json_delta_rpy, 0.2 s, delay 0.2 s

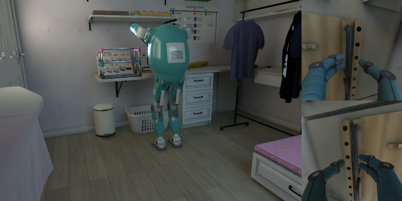R 507 -199 867, 27 1 -96, -96 -1 -27, 33, tips 0 -26 145, 12 25 147, -12 25 147. L 504 21 865, 26 0 -97, 97 1 26, 33, tips 0 26 145, 12 -25 146, -12 -25 146. Base. Camera -1999 881 1067, 92 -32 -24, -34 -94 -2

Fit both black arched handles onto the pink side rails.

{"right": {"position": {"x": 0.0, "y": -0.4, "z": -11.9}, "grip": 0.13, "thumb": {"thumb_x": 0.0, "thumb_y": 3.9, "thumb_z": 0.0}, "index": {"index_x": 0.0, "index_y": -3.7, "index_z": 0.0}, "middle": {"middle_x": 0.0, "middle_y": -4.7, "middle_z": 0.0}}, "left": {"position": {"x": 0.0, "y": -0.4, "z": -11.8}, "grip": 0.16, "thumb": {"thumb_x": 0.0, "thumb_y": -3.1, "thumb_z": 0.0}, "index": {"index_x": 0.0, "index_y": 2.8, "index_z": 0.0}, "middle": {"middle_x": 0.0, "middle_y": 3.6, "middle_z": 0.0}}}
